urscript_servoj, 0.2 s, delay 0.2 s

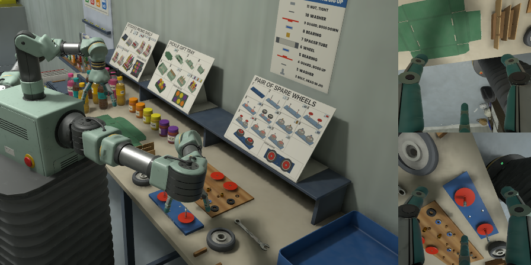R joints 90 97 -101 135 -128 98 90, 261 -436 88, 0 0 -100, -14 99 0, 142, tips 0 -82 146, 71 41 147, -71 41 147. L joints 108 40 -95 104 -113 114 -64, 478 192 250, 0 0 -100, 0 -100 0, 142, tips 0 82 147, 71 -41 147, -71 -41 147. Torso joints 408. Base. Camera -640 -1026 923, 76 46 -46, 54 -84 4
servoj([1.5638, 1.6939, -1.7619, 2.3570, -2.2365, 1.7150, 1.5780]) # right
rq_move(0) # right
set_thumb([0.000, -0.082, 0.146]) # right
set_index([0.071, 0.041, 0.147]) # right
set_middle([-0.071, 0.041, 0.147]) # right
servoj([1.8804, 0.6965, -1.6511, 1.8107, -1.9740, 1.9967, -1.1183]) # left
rq_move(0) # left
set_thumb([0.000, 0.082, 0.147]) # left
set_index([0.071, -0.041, 0.147]) # left
set_middle([-0.071, -0.041, 0.147]) # left
set_torso([0.408])
set_base([0.000, 0.000, 0.0000])

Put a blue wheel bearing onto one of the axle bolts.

servoj([1.5619, 1.6553, -1.7571, 2.3166, -2.2268, 1.7107, 1.5777]) # right
rq_move(34) # right
set_thumb([0.000, -0.069, 0.146]) # right
set_index([0.060, 0.034, 0.147]) # right
set_middle([-0.060, 0.035, 0.146]) # right
servoj([1.8801, 0.6960, -1.6514, 1.8094, -1.9740, 1.9966, -1.1191]) # left
set_base([0.000, 0.000, -0.0001])
